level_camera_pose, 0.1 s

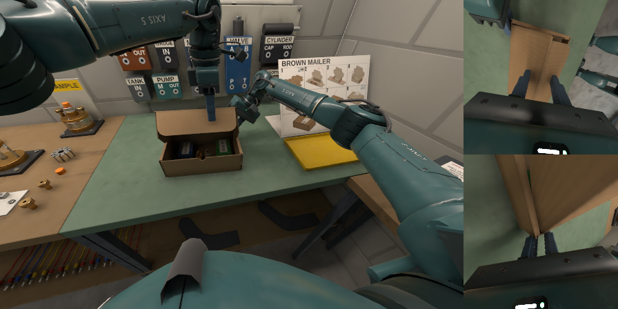R -8 340 518, -56 83 -10, -81 -56 -15, 14. L -58 205 402, 0 100 1, 15 1 -99, 41. Base. Head -13 42. Camera 394, 0 67 74, 100 0 0
R498585380444583490419444485014 L486551351500600501515501401041 B500500500 E500500

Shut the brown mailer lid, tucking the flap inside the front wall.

R498585380444582490419443485014 L485555350498599513513514402034
